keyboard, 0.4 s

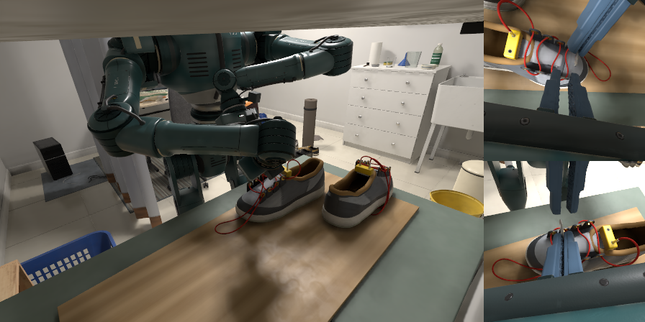R 24 288 539, -12 63 76, 83 -36 43, 2. L 5 282 590, 26 86 -44, -85 -1 -53, 12. Base. Camera 447, -2 45 89, 100 6 0

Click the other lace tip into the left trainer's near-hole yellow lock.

R> a20 r3 s12 k1 q1 l11 x2 L> d37 r3 w13 i7 j6
